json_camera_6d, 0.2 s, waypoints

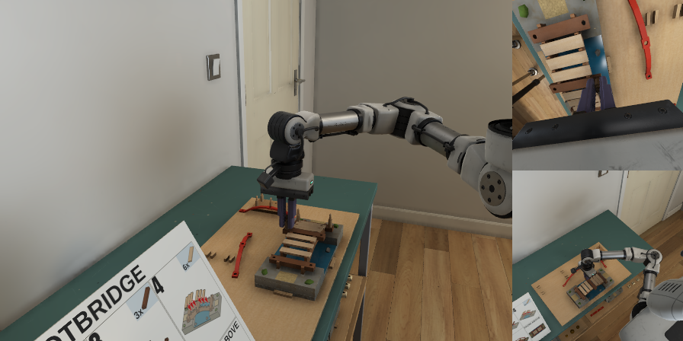R 71 119 909, 3 94 35, -92 -11 38, 9. Base. Camera 529, -3 -94 -35
{"arm": {"position": [0.071, 0.119, 0.909], "rotation": [-0.392, 0.330, -0.859, -0.920, -0.114, 0.376], "gripper": 0.009}, "base": [0.000, 0.000, 0.000]}

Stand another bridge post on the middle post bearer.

{"arm": {"position": [0.072, 0.118, 0.909], "rotation": [-0.385, 0.331, -0.861, -0.922, -0.111, 0.370], "gripper": 0.016}, "base": [0.000, 0.000, 0.000]}
